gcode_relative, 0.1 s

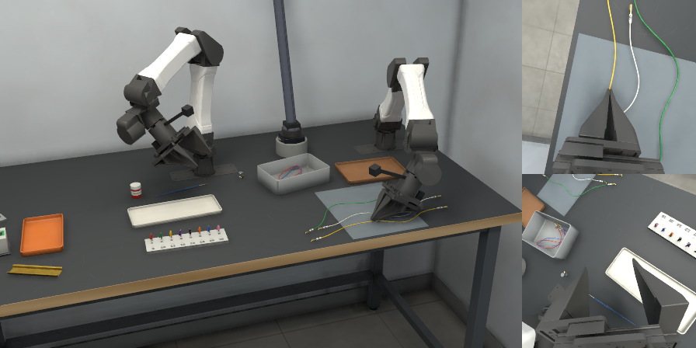R 260 -346 942, 39 54 -74, 74 -66 -9, 75. L 498 53 816, 3 -51 -86, -100 -3 -2, 1. Camera 1885 -661 1673, -87 26 -43, 29 96 -2

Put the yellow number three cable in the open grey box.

T2 G91 G1 X0.5 Y1.0 Z1.9 A0.6 B0.2 C0.1 S0.0
